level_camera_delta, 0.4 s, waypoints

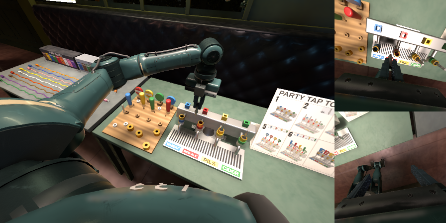R 460 204 -36, 0 100 0, 85 0 -52, 110. L 121 361 395, -1 100 0, 90 1 -43, 9. Base. Head 32 45. Camera 587, 0 71 71, 100 0 0

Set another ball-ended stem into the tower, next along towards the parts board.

R500500500500500500500 L525521486500500500491 B500500500 E500500
